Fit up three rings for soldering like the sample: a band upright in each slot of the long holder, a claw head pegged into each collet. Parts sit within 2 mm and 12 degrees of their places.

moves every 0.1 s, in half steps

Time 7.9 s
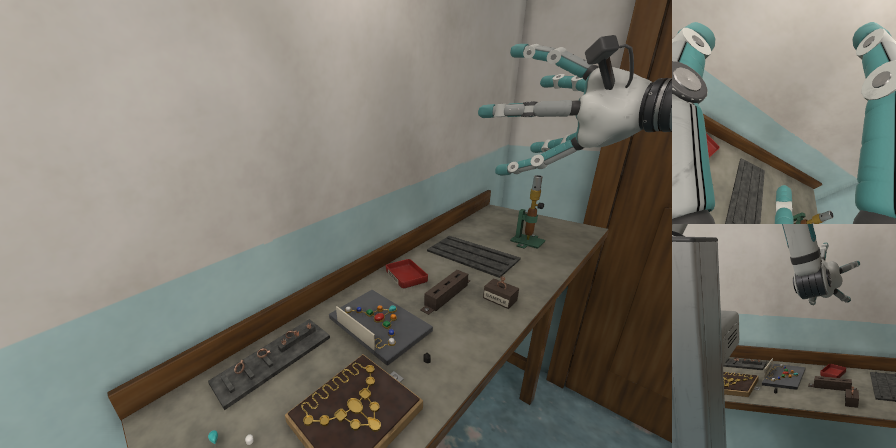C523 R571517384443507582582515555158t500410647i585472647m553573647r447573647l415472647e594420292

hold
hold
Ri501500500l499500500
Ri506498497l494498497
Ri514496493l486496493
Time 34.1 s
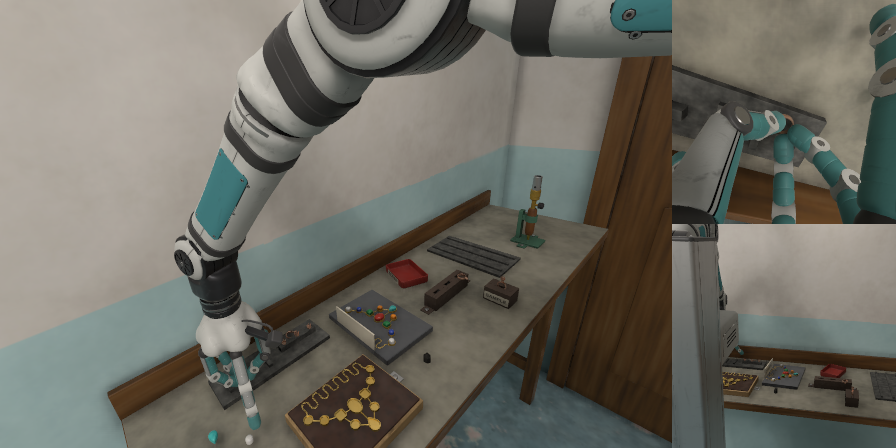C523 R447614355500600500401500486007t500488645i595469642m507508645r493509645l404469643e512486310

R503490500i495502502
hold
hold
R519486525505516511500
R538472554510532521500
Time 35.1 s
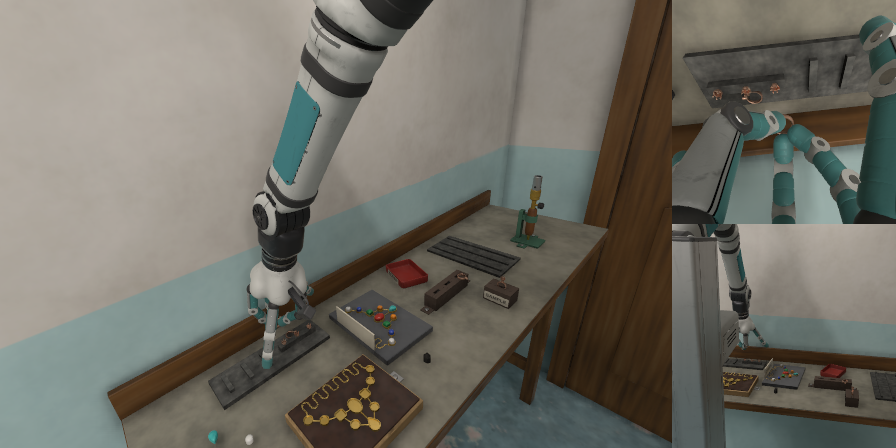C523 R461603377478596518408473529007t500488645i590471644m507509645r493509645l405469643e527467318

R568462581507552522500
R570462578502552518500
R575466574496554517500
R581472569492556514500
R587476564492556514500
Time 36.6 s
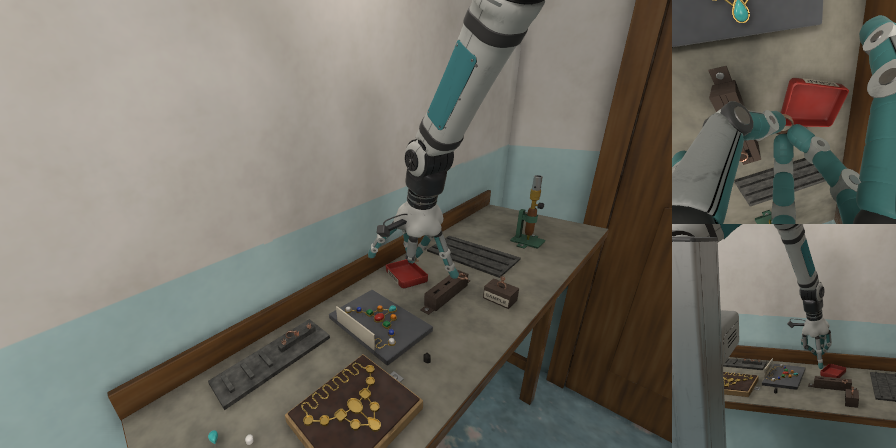C523 R539595415496597523543481588007t500488645i590471644m507508645r493509645l405469643e561459335

R600534499465550495500
R590540497465546495500
R562542495476530496500
R534538497488516496500
R512522496
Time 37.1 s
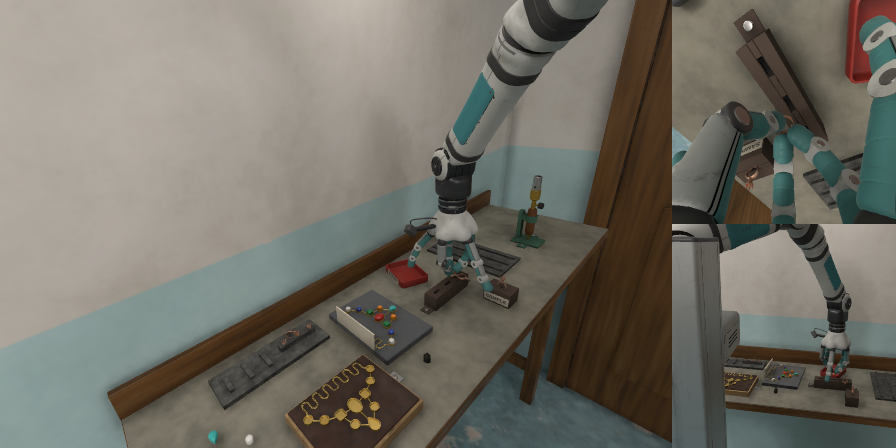C523 R559606415503600498570499571007t500488645i590471644m507509645r493509645l405469643e570473343

R502506497
hold
hold
R500498497500500500500
hold
R500502497502500501500
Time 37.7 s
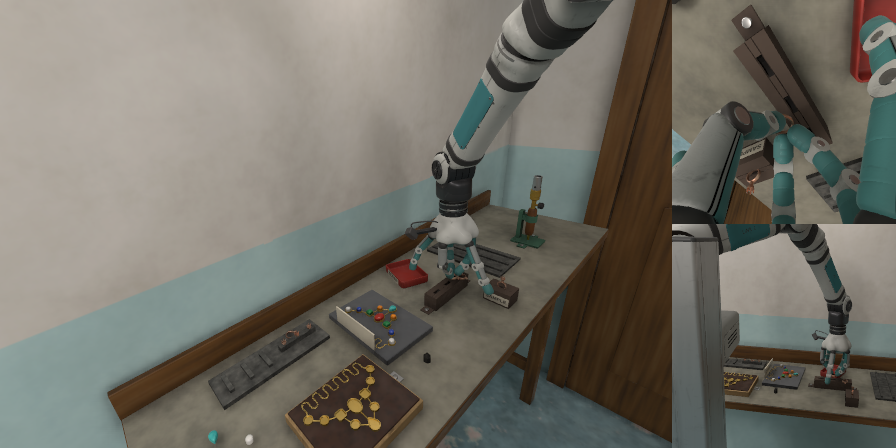C523 R559608414504600497571499571007t500488645i590471644m507509645r493509645l405469643e570474343

R499510494502502504500
R499514494504504505500
R499516494504504505500
R498514496
R500510497502500501500
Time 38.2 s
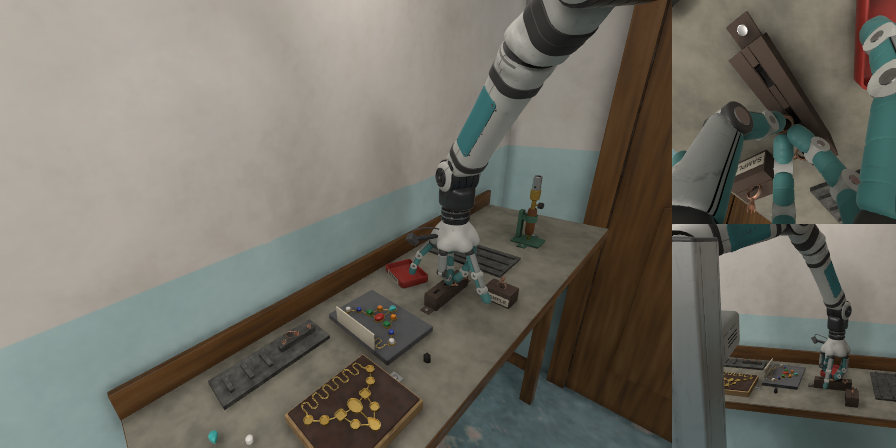C523 R559612414500600499572500569007t500488645i590471644m507509645r493509645l405469643e570476344

Rt500506497i502499500m496496497r504496497l498499498
Rt500501499i511496494m499500499r501500499l489496492
Rt500495501i514495492m503505501r497505501l483494487
Rt500492502i518494487m504507502r496506502l485495489
R500498497i513496490m504506502l492498494
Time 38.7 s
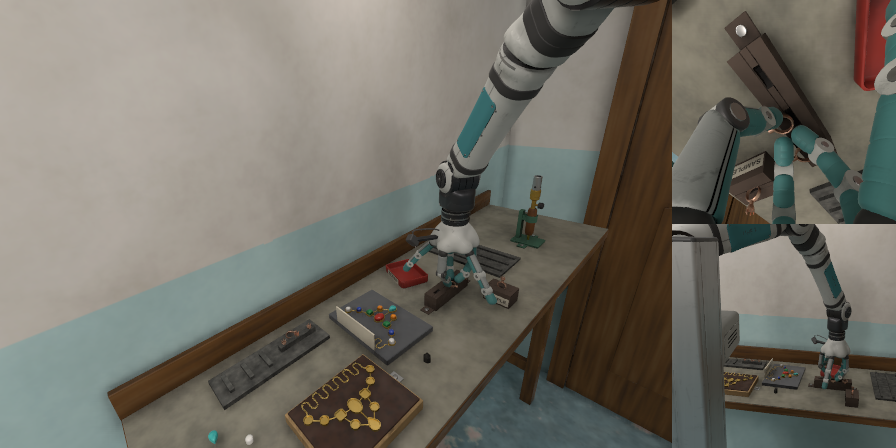C523 R559612414500600500572500569018t500483646i606465635m510513646r490513646l391465633e570476344

Ri509497492l496499496
Rt500499500l497499497
Rl496499496
Rl497499498
hold
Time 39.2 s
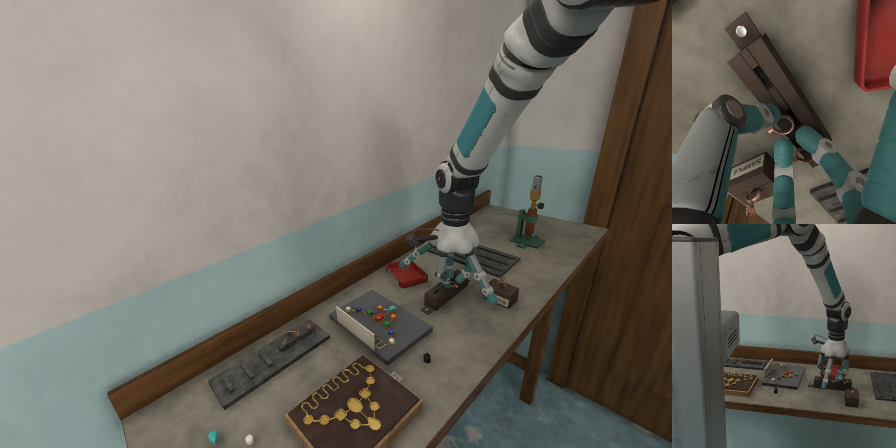C523 R559612414500600500572500569022t500481646i613463629m511515647r489515647l389464631e570476344

Rl497499497
Rl498499498
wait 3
R500498497
hold
hold
R501498496
hold
R500494497t500499500m501501499r499502500
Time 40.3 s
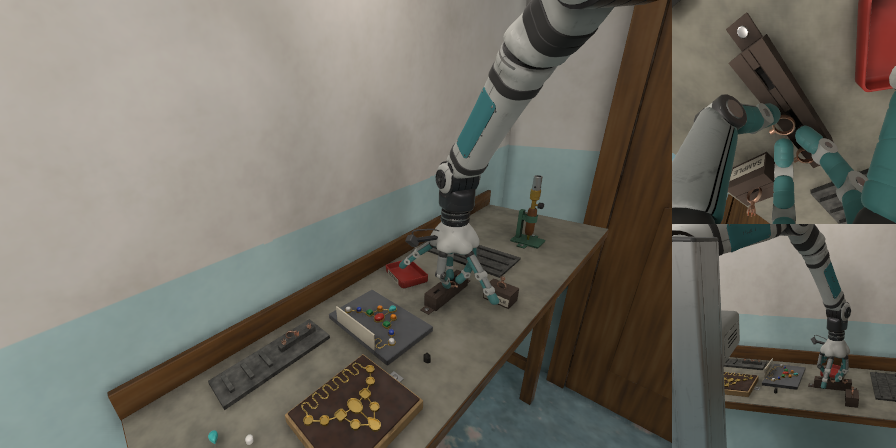C523 R558612413500600500572500569022t500481646i613463629m511515647r489515647l387463629e570476344

R500478497502500501500t500495500m503504499r497504500
R493462495503498502500t500492500m505507500r495507500
R476456493509494509500t500490500m506509500r494509500
R453458487517488514500t500489500m507510500r493510500
R428462481525480520500t500491500m506508500r494508500
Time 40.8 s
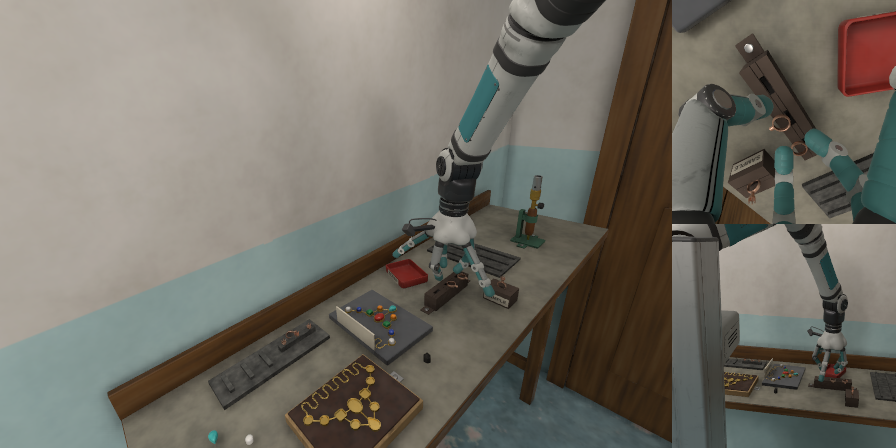C523 R553604413494600507569499573044t500469647i613463629m517524646r483524647l387463629e569466340

R413466478528476522500
R413472478525478520500
R422476479523480516500
R424482479521480512500
R424484479519478508500
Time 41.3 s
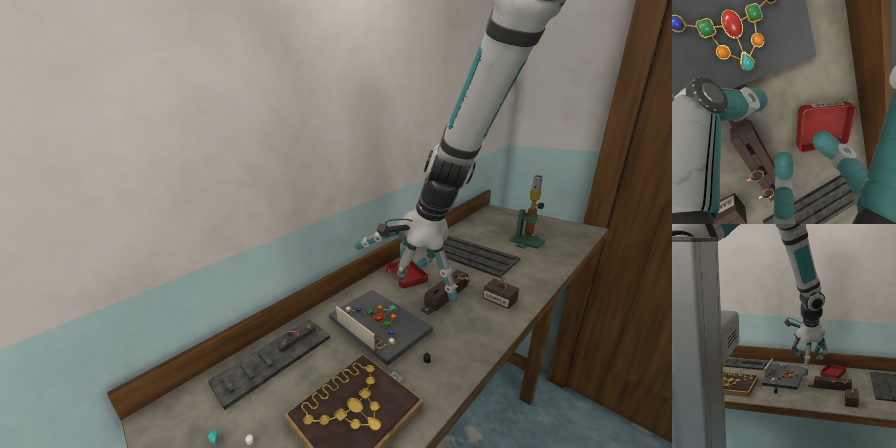C523 R530597408475593526553491584056t500464646i613463629m521529646r479529647l387463629e563456333

R416486478515476506500
R409486473513474506500
R404490467511470505500
R403494464506466502500
R403498461501464498500
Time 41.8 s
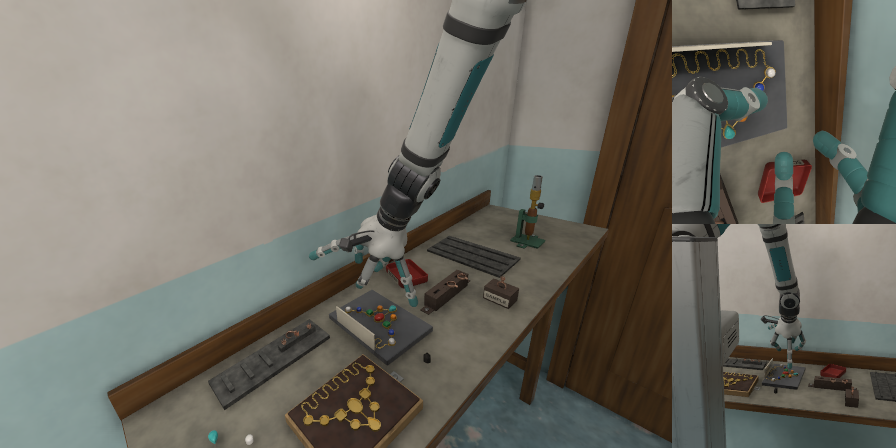C523 R504594400464589528530483594056t500464646i613463629m521529646r479529647l387463629e552455329

R404502460497462498500
R406508456490460493500
R411512457485458490500
R412518455481456485500
R412526455479456481500
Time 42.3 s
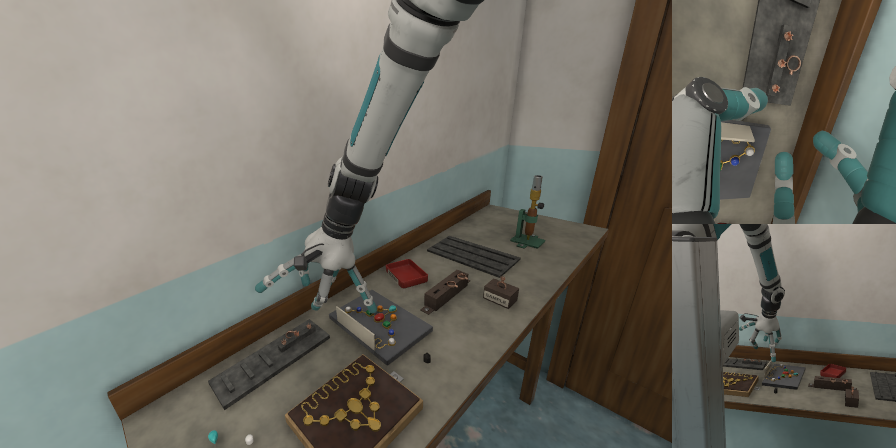C523 R481597389464593508496490599056t500464646i613463629m521529646r479529647l387463629e539464327

R421536459478458480500
R430542463479462481500
R452546471486472488500
R472544481493484495500
R490528490
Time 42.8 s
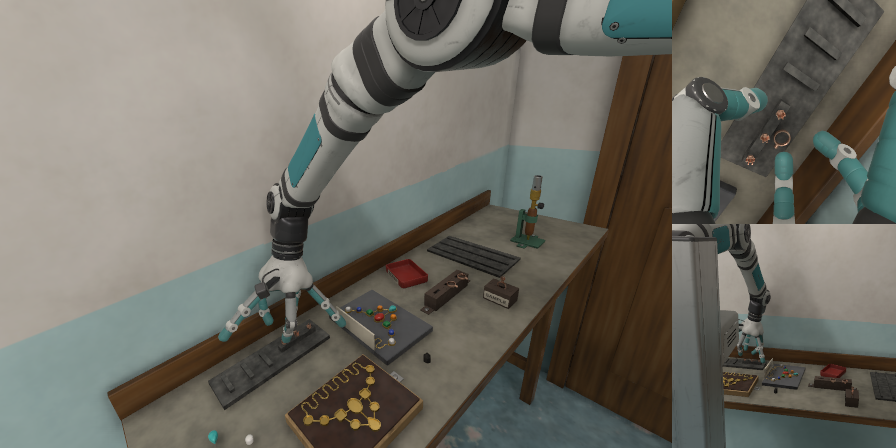C523 R462610378482597482462510592056t500464646i613463629m521529646r479529647l387463629e527488327

R498508496499498502500
R500498500
R502498501500500500500
hold
hold
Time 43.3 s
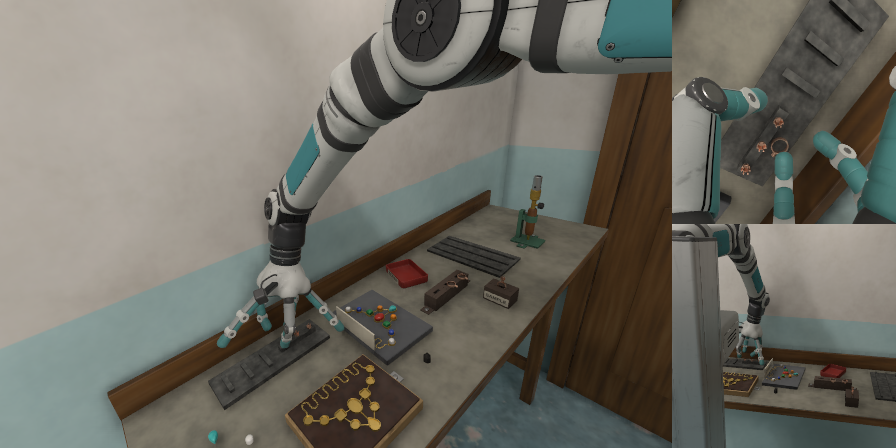C523 R461611378482597481461511592056t500464646i613463629m521529646r479529647l387463629e527490327

R504510501
R506524502
R506528502
R502520501
R496510495
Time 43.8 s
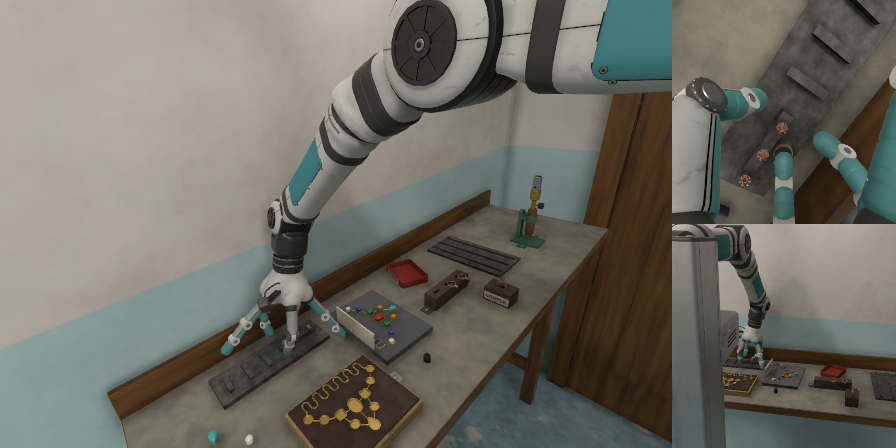C523 R462616378482597481462511592056t500464646i613463629m521529646r479529647l387463629e527495328

R489502485
R484498481
R484496481
R485496480
R483498479
